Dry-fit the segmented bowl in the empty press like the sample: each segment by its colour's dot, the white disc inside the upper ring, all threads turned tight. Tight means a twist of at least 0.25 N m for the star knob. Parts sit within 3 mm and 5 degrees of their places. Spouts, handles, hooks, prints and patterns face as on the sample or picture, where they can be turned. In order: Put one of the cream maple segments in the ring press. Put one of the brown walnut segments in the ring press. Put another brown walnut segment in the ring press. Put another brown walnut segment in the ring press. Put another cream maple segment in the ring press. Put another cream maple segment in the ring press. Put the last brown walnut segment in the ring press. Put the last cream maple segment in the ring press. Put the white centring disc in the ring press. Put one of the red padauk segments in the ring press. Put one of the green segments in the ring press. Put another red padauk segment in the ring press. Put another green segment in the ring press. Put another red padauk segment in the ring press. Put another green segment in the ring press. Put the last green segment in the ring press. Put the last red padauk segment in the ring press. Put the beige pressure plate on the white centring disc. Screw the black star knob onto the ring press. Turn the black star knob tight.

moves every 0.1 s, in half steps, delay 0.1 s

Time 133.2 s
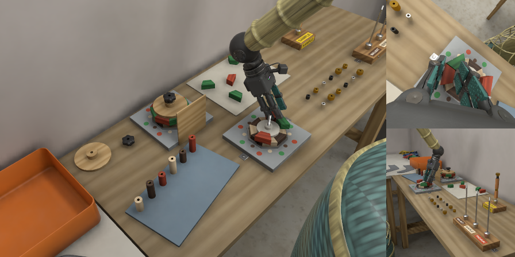C546 R557699459546587480460500408032e599562426

R496478505500502500500
R484478523500506500500
R468488545500510500500
R455500566500514500500
R447506580500516500500e470560531
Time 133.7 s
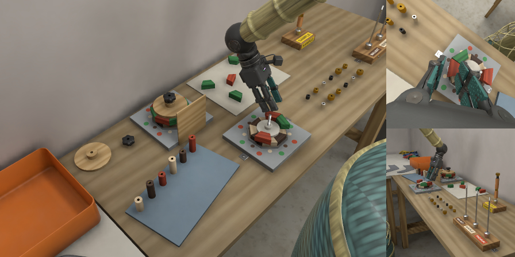C546 R552695466544587477455500411032e598563426

R444512581500518500500e466570534
R444516581502518501500e461574531
R445518579502518501500e457580530
R449520574502518501500e459582526
R461522557502514501500e465570520
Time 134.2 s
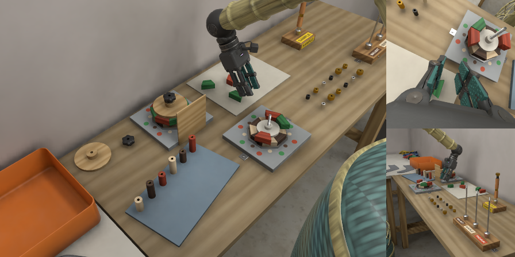C546 R537698487540586470440499420032e588582434

R475524539502508501500
R488520519
R496514505
hold
hold
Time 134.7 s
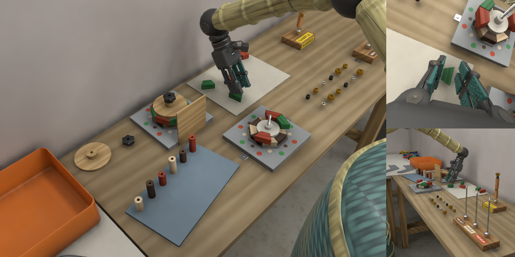C546 R532703495538587468436500423032e582594438

hold
R500502500
R500506500
R500510500
R502512501
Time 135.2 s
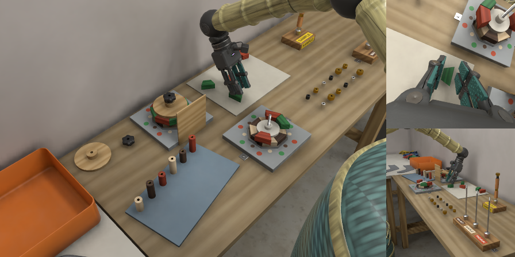C546 R532704495538587468436500423032e582595438

R502510501
R500510500
R500510500
R500512500
R500510500
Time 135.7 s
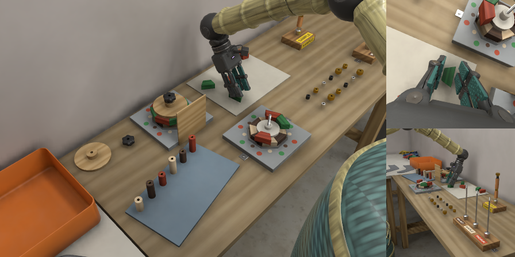C546 R533707495538587468436500423032e582596438

hold
hold
hold
R500498500500500500487
hold
hold
